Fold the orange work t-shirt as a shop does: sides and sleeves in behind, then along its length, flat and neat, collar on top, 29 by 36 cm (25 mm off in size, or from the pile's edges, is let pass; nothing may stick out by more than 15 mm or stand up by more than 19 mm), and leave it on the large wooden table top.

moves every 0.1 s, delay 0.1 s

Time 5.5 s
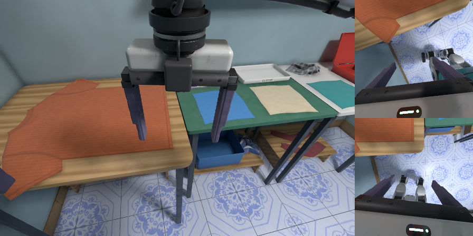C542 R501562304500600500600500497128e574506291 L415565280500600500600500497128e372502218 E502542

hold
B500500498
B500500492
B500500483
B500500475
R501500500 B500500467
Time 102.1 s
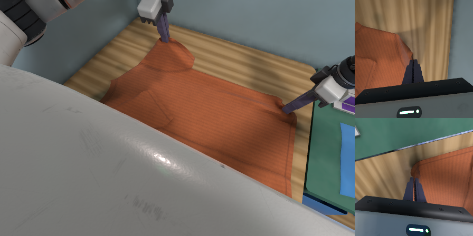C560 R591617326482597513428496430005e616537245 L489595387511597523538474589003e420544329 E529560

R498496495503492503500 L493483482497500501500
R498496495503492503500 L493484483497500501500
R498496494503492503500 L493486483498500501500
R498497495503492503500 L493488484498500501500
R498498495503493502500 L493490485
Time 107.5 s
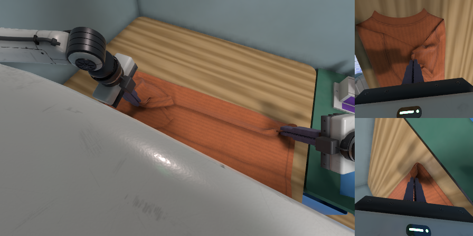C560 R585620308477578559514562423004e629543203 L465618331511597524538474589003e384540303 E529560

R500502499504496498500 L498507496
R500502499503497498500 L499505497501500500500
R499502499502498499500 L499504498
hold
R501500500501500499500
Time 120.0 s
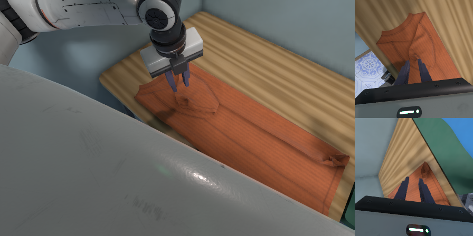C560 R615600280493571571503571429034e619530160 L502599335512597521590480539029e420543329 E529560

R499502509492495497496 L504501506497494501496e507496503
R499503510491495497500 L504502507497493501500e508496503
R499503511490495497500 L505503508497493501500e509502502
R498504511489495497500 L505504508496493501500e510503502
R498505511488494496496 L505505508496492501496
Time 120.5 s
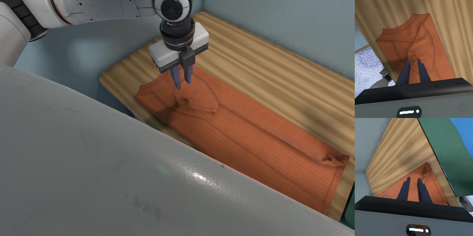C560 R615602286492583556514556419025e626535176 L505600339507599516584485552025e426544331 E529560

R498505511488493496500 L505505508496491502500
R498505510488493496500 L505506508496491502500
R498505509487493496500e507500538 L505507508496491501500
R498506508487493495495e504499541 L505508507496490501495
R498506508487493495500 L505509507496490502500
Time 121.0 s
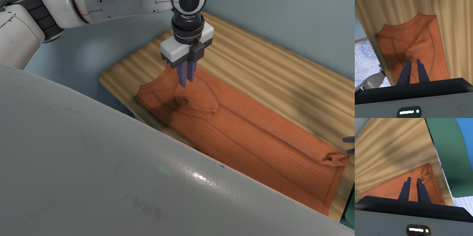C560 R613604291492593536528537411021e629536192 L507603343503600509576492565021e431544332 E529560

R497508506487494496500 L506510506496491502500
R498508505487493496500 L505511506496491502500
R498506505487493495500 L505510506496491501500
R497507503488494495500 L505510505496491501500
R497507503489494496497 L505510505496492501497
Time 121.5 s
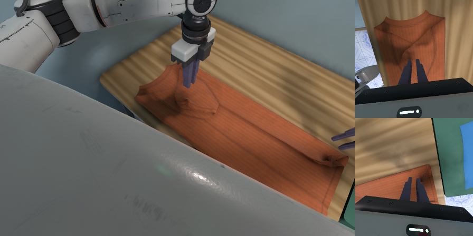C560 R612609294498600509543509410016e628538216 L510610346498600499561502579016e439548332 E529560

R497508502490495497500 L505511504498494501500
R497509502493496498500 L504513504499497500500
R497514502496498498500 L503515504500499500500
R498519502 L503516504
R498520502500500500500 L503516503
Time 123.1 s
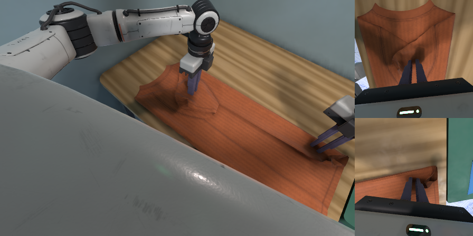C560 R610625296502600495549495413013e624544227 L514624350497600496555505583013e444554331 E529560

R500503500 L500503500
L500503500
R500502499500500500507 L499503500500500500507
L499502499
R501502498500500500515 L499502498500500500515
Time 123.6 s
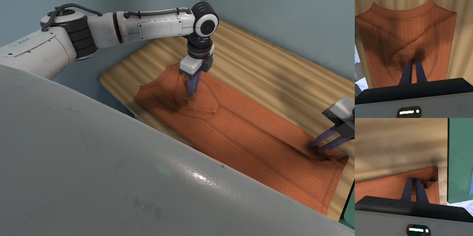C560 R610626296502600495549495413013e624544227 L514626350497600496555505583015e444555331 E529560

R501502497 L498502498
R502502497500500500514 L498502497499500500508
R502502496 L498502496
R502503496500500500508 L497502496500500500507
R502503495 L497503496
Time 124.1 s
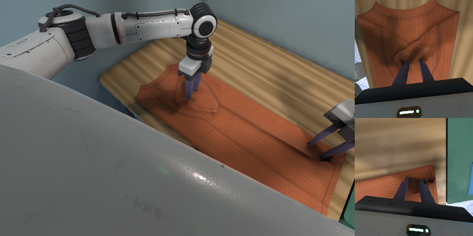C560 R611626294503600496549495413042e625544226 L513626348497600496555505583042e443555330 E529560

R502503496499500500507 L497503496499500500508
R503503495 L497503495499500501500
R503504496499500500508 L497503496499500501508
R503504495 L497503495
R502503495499500500508 L497504496499500500507
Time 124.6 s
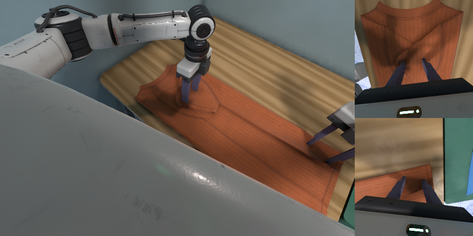C560 R612626293502600496549496413058e625544224 L512626347498600496555505583058e441555331 E529560

R503503494 L497504495
R503504495499500500507 L497504496499500501508
R503504495 L497503495
R502504496499500499507 L497503496499500501508
R503503495 L496503495
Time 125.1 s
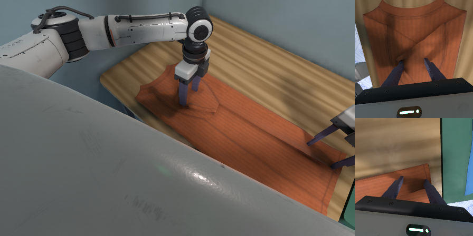C560 R613626291502600497549496413079e626544221 L510626345498600496555504583080e439556330 E529560

R503504495498500500508 L497504496499500501507
R503504494 L497503495
R502504495498500499507 L497503495499500501508
R503503494 L496503495
R503504495499500500508 L497504496499500501507
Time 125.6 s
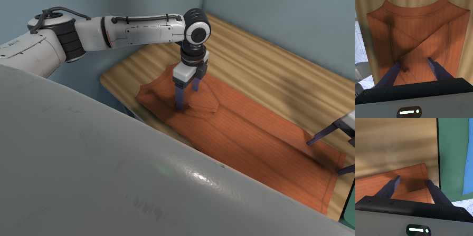C560 R614626289502600497549496413095e627544219 L509626343498600497555504583095e437556330 E529560

R503503494 L497503495
R503503495498500499497 L497503496
R502503495 L496503496
R502504495 L497503496
R502504496498500500509 L498503497
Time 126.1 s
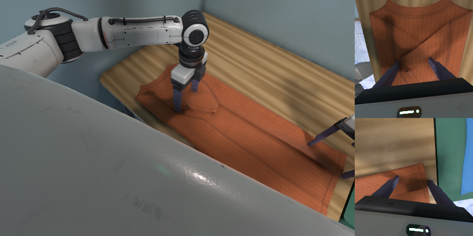C560 R615626287502600497549496413103e627543217 L508626341498600497555504583102e436556330 E529560

hold
hold
hold
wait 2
R501501498 L498499498
R501498498 L498494498
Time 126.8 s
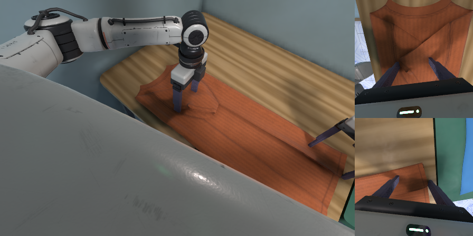C560 R615626287502600497549496413102e627543217 L508626341498600497555504583102e436556330 E529560

R500496499 L500489500
R500493500 L501486500499500500500
R500491501 L500487500499501500500
R500490500 L500489500500503500500
R500490500 L500491500500506500500
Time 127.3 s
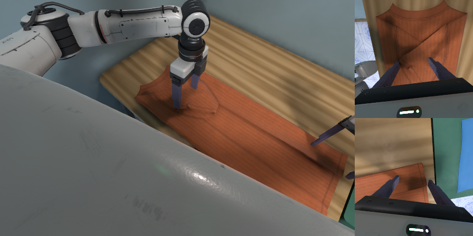C560 R615622286502600495549495413102e627542217 L507619341497600496557505582102e435553330 E529560

R500491500 L498492500500508500500
R500492501500501500500 L497492501500510499500
R500493501500502500500 L496492501500511499500
R501494503500503500500 L494493501500512500500
R501494504500504500500 L493493501500513500500
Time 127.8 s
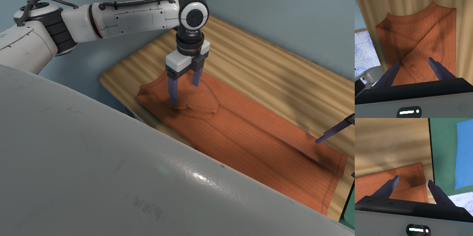C560 R615618287502600495548495412102e628541217 L506615341498600496570504571102e434552330 E529560

R502494506500504500500 L491493501500513499500
R502494508501504500493 L490493501500513499493
R502494510501504500500 L488494501500514499500
R503494511500504500487 L487495501501515499487
R504495512500504500500 L487496501501515500500
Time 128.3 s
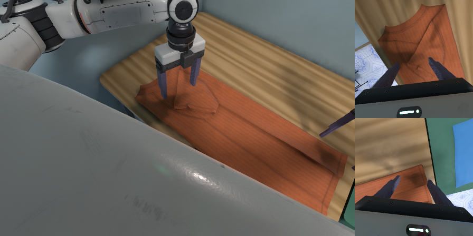C560 R616615291502600496540496409089e627540219 L500611341499600498586502551102e428549330 E529560

R504496513501504499493 L487496501500515500480
R504496513501504499500 L487497501500515499500
R504496514500504500494 L486499501500515499494
R504497514500505500500 L486500501500515500500
R504498514501505500493 L488500501500515500493
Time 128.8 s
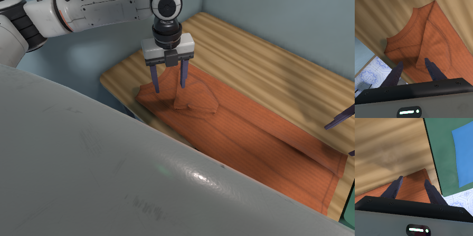C560 R619612299502600496532496405076e625539227 L492610342499600499598501520076e419547328 E529560

R504498513501504500500 L488500500500515500500
R504499512501504500494 L487500500499515500494
R503500511501505500500 L487500501499515500500
R503500511500505499493 L487501501500514500493
R503500511500504499500 L487501501500514500500
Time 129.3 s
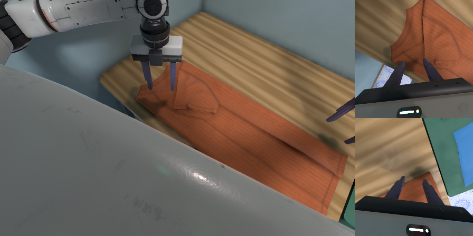C560 R620612306501600497523496403056e622539233 L485610342500600499600500492056e412546325 E529560

R503500511501504500500 L487501501500514500500
R504500510501504500500 L488501501500514500500
R503500510500504500500 L488501501500513500500
R503500510500504500500 L488501501500512500500
R503500509501504500500 L488501500500512500500
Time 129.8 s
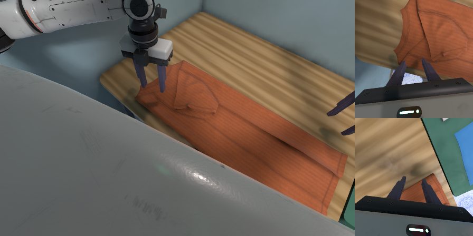C560 R622611311501600497516497401056e620539237 L479610342500600499595500469056e408545323 E529560

R503500508501504499500 L489501500500511500500
R502500508501504499500 L490501501500510500500
R502500508500503500500 L490502501500510500500
R502500508500503500500 L491502500500509500500
R502500507 L491502500500508500500
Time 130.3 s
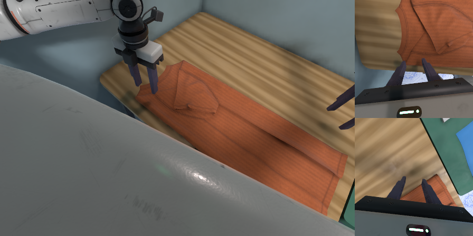C560 R623611316501600498509498400056e617539242 L473611343500600499586500448056e402544319 E529560

R502500506501502500500 L492502500499508500500
R502500505501502500500 L493501501499507501500
R502500504500502500500 L494501501500506501500
R502500504500502500500 L495501500500505500500
R501500504 L495501500500504500500
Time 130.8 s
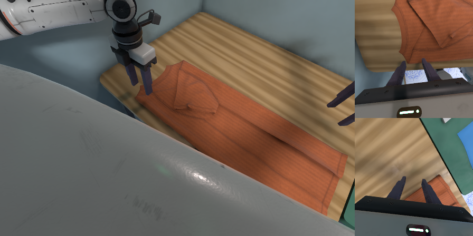C560 R624611318501600498505498400056e615539245 L469612343499600499579500439056e400543318 E529560

R500500502500501500500
hold
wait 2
L501500500
R500500501 B500500501
R499500502 L501500501500501500500 B500500503
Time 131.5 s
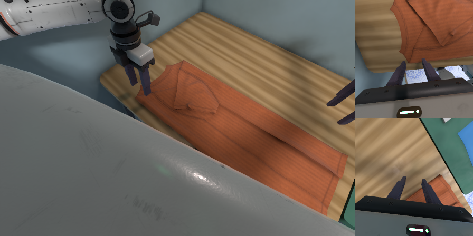C560 R624611319501600498504498400056e615539246 L468612343499600499577500437056e399543317 E529560

R498500502 L501500501 B500500504
R498500502500499499500 L502500500 B500500505
R499500502 L503500500 B500500506
R498500503 L504500501500501500500 B500500507
R498500502 L505500501 B500500508
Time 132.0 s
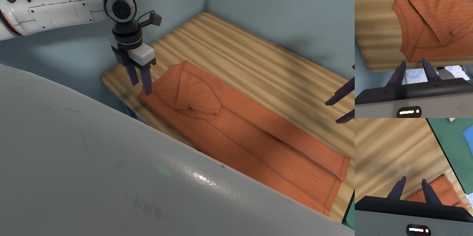C560 R623611320501600498505498400056e614539247 L470612343499600499576500435056e400544318 E529560

R498500502 L506500501500501500500 B500500509
R499500502500499500500 L507500501500502500500 B500500510
R499500502 L508500501e506498505 B500500511
R498500502 L509501501500502500500 B500500512
R498500502 L509500501500502500500 B500500513
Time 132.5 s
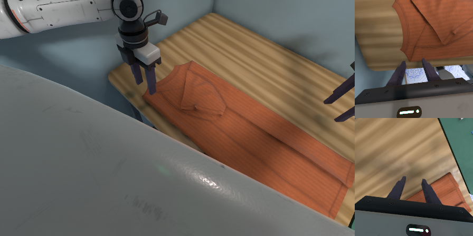C560 R623611321501600498506498400056e613539247 L473611344499600499575500434056e403543320 E529560

R498499502 L510500502500503500500 B500500514
R498500502500499500500 L511500502500503499500 B500500515
R499500502 L512500501500502499500 B500500516
R499500502 L513500501500503500500 B500500516
R499500502 L514500502501503500500 B500500517
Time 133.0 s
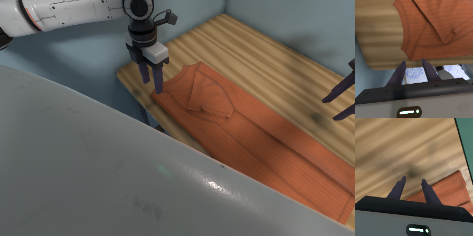C560 R622611322501600498507498400056e612539248 L479611344499600498571499430056e408544323 E529560

R499500502 L515500501501503500500 B500500518
R499500502 L515500501500503500500 B500500519
R499500501500499500500 L515500501500504500500 B500500519
R499500501 L516500500500504500500 B500500520
R498500501 L517500500500504500500 B500500521
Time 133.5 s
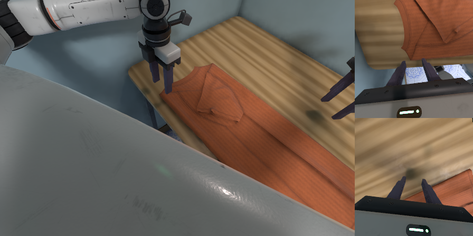C560 R621611323501600498508498400056e611539249 L488611345499600499566500425056e416545327 E529560

R498500502 L517500501500504500500 B500500521
L518500500500504500500 B500500522
R500500501 L519500499500504500500 B500500523
R499500501 L519500499500504499500 B500500523
R499500501 L519500499500504499500 B500500523
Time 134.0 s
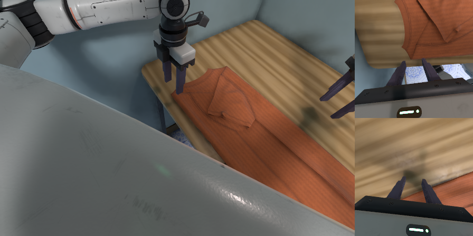C560 R620611324501600498508498400056e611539251 L499611345499600499560500420056e426547330 E529560

L520500499500504500500 B500500523
R500500501 L521500498500505500500 B500500524
R500500501500499500500 L520500497501505500500 B500500524
R499500501 L520500497501504500500e519498503 B500500524
L521500497500505500500e520496503 B500500524
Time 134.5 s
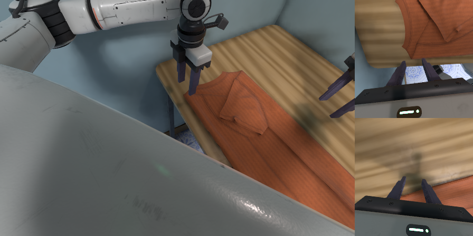C560 R620611324501600498509498400056e611539250 L509611344499600499553500415056e436548332 E529560

L521500497500505500500e521498502 B500500525
R499500501 L521500496500505500500 B500500525
L521500496500505499500 B500500525
R500500500 L521500495500505499500 B500500525
L521500495500504500500 B500500525
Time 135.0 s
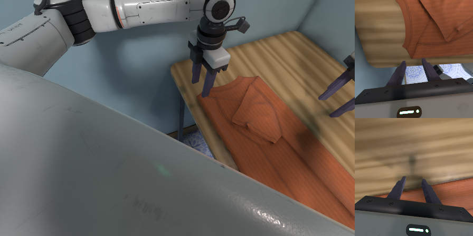C560 R620611325501600498509498400056e610539252 L522611342499600499544500410056e448547332 E529560

L521499495500504500500 B500500524
L521499494500505500500 B500500524
R501500499 L521500494500505500500 B500500524
L520501494501505499500 B500500524
L520500493501505499500 B500500523
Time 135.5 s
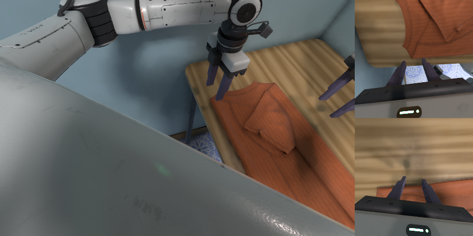C560 R620611324501600498509498400056e610539250 L532611339498600499537500407056e459547332 E529560

L519500492500505500500 B500500523
L519500492500504500500 B500500523
L519500493500504500500 B500500523
R501500499 L519500492500505500500 B500500522
L518500492500505500500 B500500521
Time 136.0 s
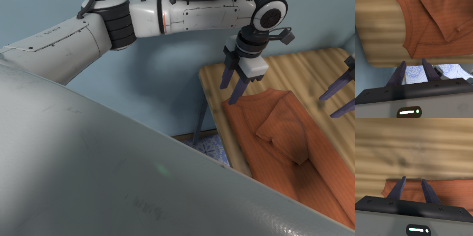C560 R620611324501600498509498400056e611539250 L543611335498600499529500404056e469547329 E529560

R501500498501501500500 L517500492500504499500 B500500520
R501500498 L517500492500504499500 B500500520
L516500492500504500500 B500500520
L516500492500504500500 B500500519
R501500499 L515500492501504500500 B500500518
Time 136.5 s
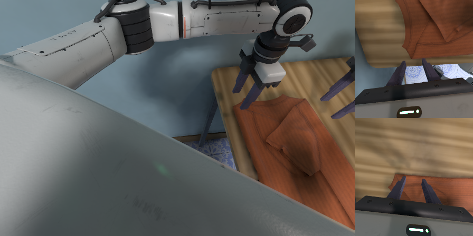C560 R621611324501600499508499400056e612539249 L552611331498600499521499402056e478546326 E529560

R502500498 L515500492501503500500e513496493 B500500517
R502500498 L514500492500503500500e513496493 B500500516
R501500498500501500500 L513499492500504499500e512497494 B500500515
R501500498 L512500492500504499500 B500500515
L511500493500503500500 B500500514
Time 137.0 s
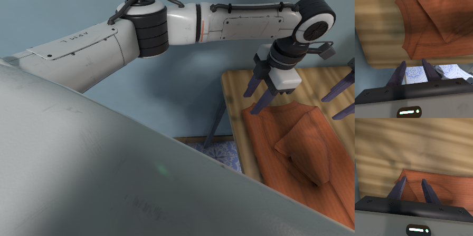C560 R621611323501600499507499400056e612539248 L560611327499600500514500401056e486545322 E529560

R501500499 L511500493500502500500 B500500513
R502500498 L510500493500503500500 B500500512
R502500498 L509500493500503500500 B500500511
R501500498500501501500 L509500494500502500500 B500500510
R501500498 L508500495500502500500 B500500509
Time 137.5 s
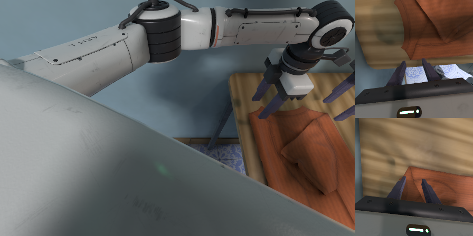C560 R622611322501600499506499400056e613539248 L566611323498600499508500400056e492545317 E529560

R502500498 L507500495500502500500 B500500508
R502500498 L507500495500502500500 B500500507
R502500498 L506500495 B500500506
R502500497500501500500 L505500496500501500500 B500500505
L504500497500501499500 B500500504
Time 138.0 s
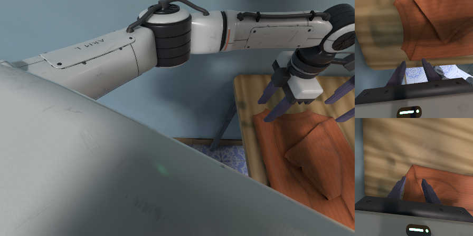C560 R623611321501600499506499400056e613539247 L569611320498600499505499400056e495544315 E529560

R501500498 L504500498
R502500498 L503500498500501500500 B500500501
R502500497 L503500498
R501500498500501500500 L502500499
R501500498 L501500499
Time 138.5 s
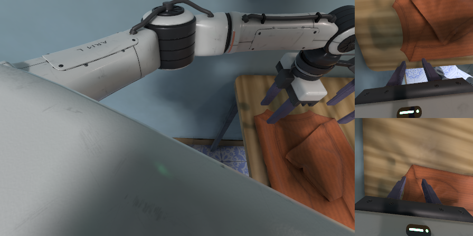C560 R624611319501600499504499400056e615539246 L571611319499600499504499400056e497544313 E529560

R501500499
hold
hold
R500500500
E488499
E462496
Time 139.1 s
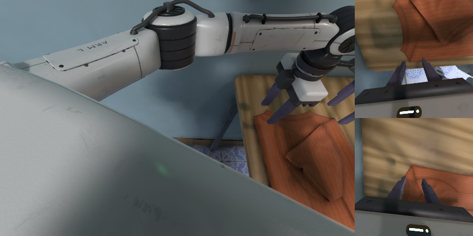C560 R624611319501600499504499400056e615539246 L571611319499600499504499400056e497544313 E528560

E429491
E399486
E382484
E383484
E401487
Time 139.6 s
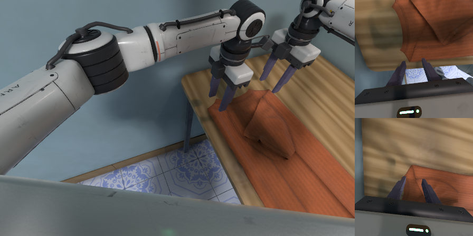C557 R574612363501600499548499412056e598540293 L526612340499600499547499412056e462545302 E503557

E434491
hold
hold
hold
hold
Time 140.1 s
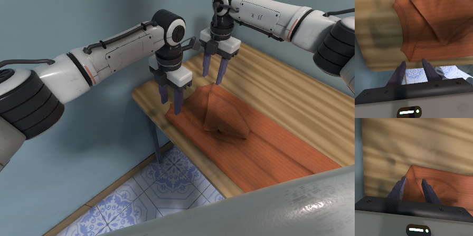C554 R533613378501600499571499429056e576541318 L494613342499600499570499429056e444546287 E486554

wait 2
R501501501 L500501500
R503502502 L501502501
R505503502500501500500 L502504501500501499500
R506504502 L502505501
R507505503499501499500 L501505501
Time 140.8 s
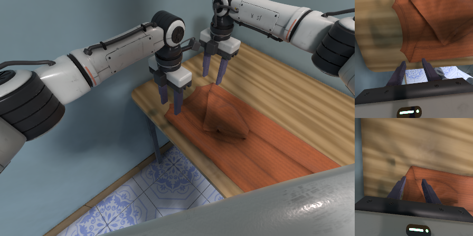C554 R534613379501600499571499429056e576541318 L494614342500600499570499429056e444546287 E486554

R507506504 L502506501499501499500
R506507503499501500500 L502507501
R506508503 L501508501499501499500
R504508503500501499500 L501509501500501499500
R503509502500501499500 L501509500500501499500
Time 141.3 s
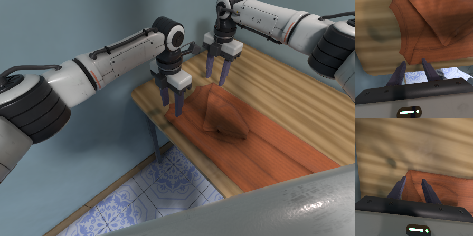C554 R538617381502600498569497428056e574543318 L495618343502600497569497428056e446549287 E486554

R502510501500501500500 L500509500
R501510500500501500500 L500509500
R500510500 L501509500
R500510500 L500509500
R500509500 L500508500
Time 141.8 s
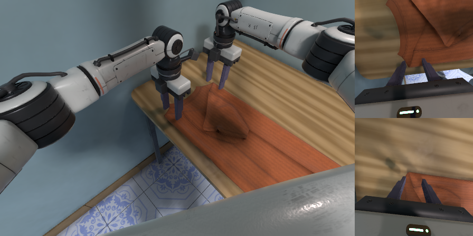C554 R539623381503600497568496427056e573546318 L496623343502600497568496427056e447551286 E486554

R500508500 L500507500
R500507500 L500506500
R500505500 L500504501
R500503500 L500502501
hold
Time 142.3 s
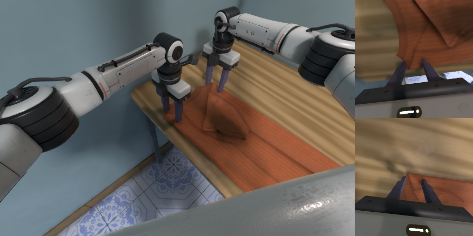C554 R539626381503600497568496427056e572547317 L495626343502600497568496427056e448552286 E486554

hold
hold
hold
R500501501 L500501500
R500502501 L500502500
R500502500 L500503500
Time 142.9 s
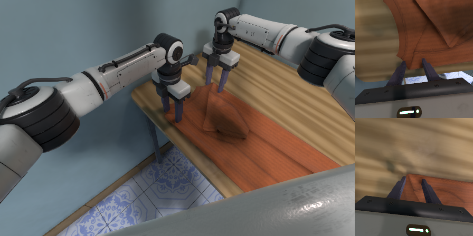C554 R539627381503600497568496427056e572547318 L495627343502600497568496427056e448553286 E486554

R500502500 L500503499
R500502500 L500503499
R500502500 L500503500
R500502500 L500503500
R500503500500500500494 L500503500500500500495
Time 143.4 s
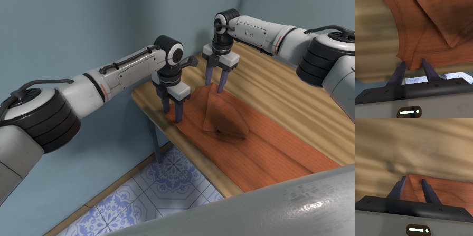C554 R538628381503600497568496427056e571548318 L495628343503600497568496427056e448553286 E486554

R501503499
R501503499500500500490 L501503499500500500490
R502503499 L501503498
R502503498499500500490 L501503498500500500494
R502503498500500500495 L501504498
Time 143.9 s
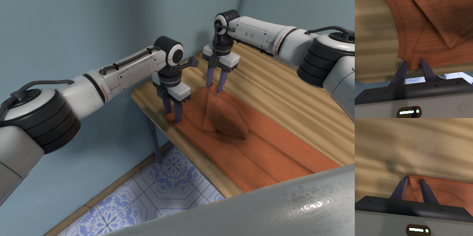C554 R539628381503600497568496427045e572548318 L496628342503600497568496427041e448553286 E486554

R502504498500500500490 L501504499500500500496
R502504498500500500496 L502504498
R502504498499500500497 L501504498499500501495
R503504498 L502504497
R503504497500500500492 L502504498500500500495
